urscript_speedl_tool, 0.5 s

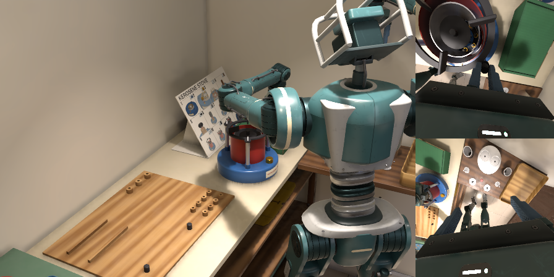R 593 584 1890, 0 100 0, 99 0 12, 110. L 222 896 1888, -17 98 10, 48 0 88, 17. Base. Camera 1101, -1 46 89, 100 3 0

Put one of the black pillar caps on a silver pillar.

speedl(in_tool([0.000, 0.000, 0.000, 0.00, 0.00, 0.00]), a=5) # right
rq_move(0) # right
speedl(in_tool([0.000, 0.001, -0.001, 0.00, 0.00, 0.00]), a=5) # left
rq_move(182) # left
set_base([0.000, 0.000, 0.000])
